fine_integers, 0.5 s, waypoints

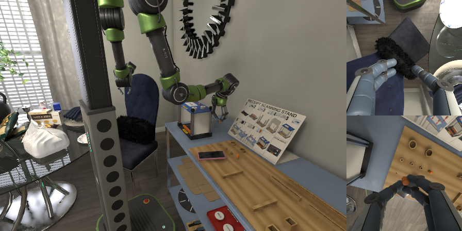R 523 -229 200, 2 -11 -99, 22 -97 12, 0, tips 0 -9 144, 12 14 148, -12 2 144. L 248 638 254, 0 0 -100, -93 37 0, 32, tips 0 25 145, 12 -25 146, -12 -25 147. Base. Camera -256 -867 582, 53 77 -34, 82 -57 -2
52284,-22924,19991,30070,3394,169,0,0,-896,14449,1152,1388,14753,-1151,180,14384,24826,63838,25366,-17652,25969,33,3245,0,2496,14515,1151,-2450,14639,-1152,-2468,14673,0,0,0

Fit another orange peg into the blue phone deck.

53174,-5292,28268,29622,6896,1037,0,0,-176,14143,1151,95,14266,-1151,58,14327,24808,63855,25360,-17653,25967,21,3305,0,2520,14521,1152,-2460,14634,-1151,-2532,14671,14,0,-2
